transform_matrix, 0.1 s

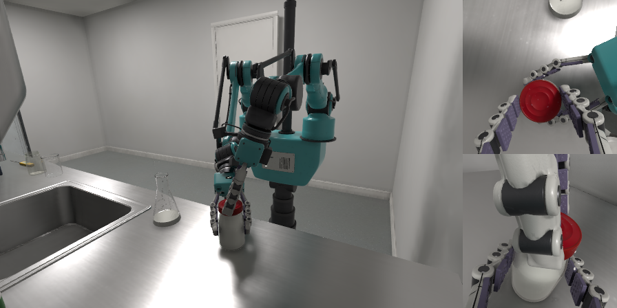R 817 147 53, 75 49 -44, 54 -84 0, 63. L 812 146 120, 14 -32 -94, -91 -41 0, 58. Camera 1255 424 387, -82 -50 -28, -51 86 -4
right matrix: 0.371 0.541 0.755 0.817 0.239 -0.841 0.485 0.147 0.898 0.000 -0.441 0.053; gripper: 0.063
left matrix: 0.381 -0.914 0.141 0.812 -0.857 -0.407 -0.316 0.146 0.346 -0.001 -0.938 0.120; gripper: 0.058

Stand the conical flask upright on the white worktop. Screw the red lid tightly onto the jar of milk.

right matrix: 0.363 0.570 0.737 0.817 0.252 -0.822 0.511 0.148 0.897 0.000 -0.442 0.052; gripper: 0.103
left matrix: 0.352 -0.927 0.129 0.812 -0.870 -0.375 -0.321 0.146 0.346 0.001 -0.938 0.120; gripper: 0.085
